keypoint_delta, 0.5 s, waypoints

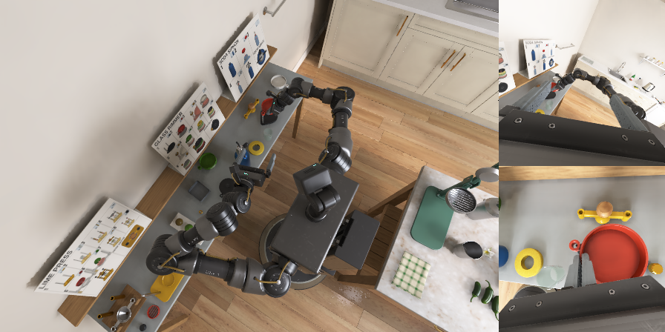R 24 1318 904, -49 86 13, 25 0 97, 3. L -28 859 404, 35 18 92, 93 -20 -31, 110. Base. Camera 2250, -6 92 38, 100 7 0

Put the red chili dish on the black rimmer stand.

R497546502501500505499500496 L501500499499500501499499501 B500500500
